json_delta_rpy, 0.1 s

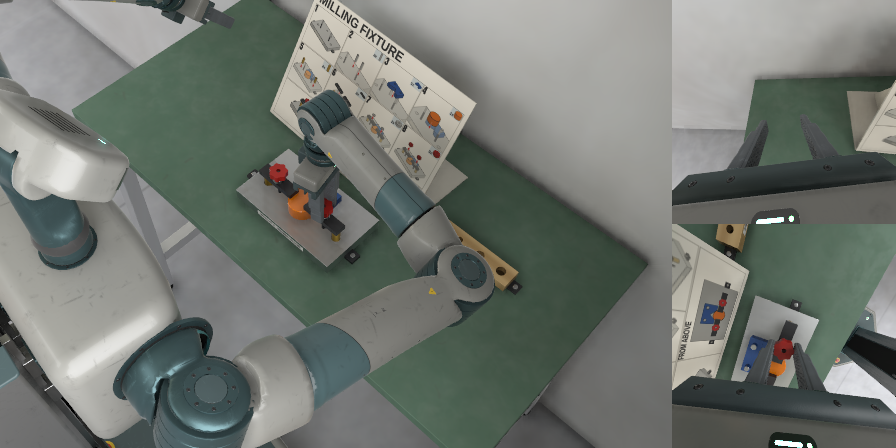R 501 74 946, 0 0 -100, -94 -33 0, 35. L 605 583 1003, 62 18 -77, 28 -96 0, 60. Camera 3 -549 2124, 35 41 -84, 78 -63 2

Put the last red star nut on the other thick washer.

{"right": {"grip": 0.20}}
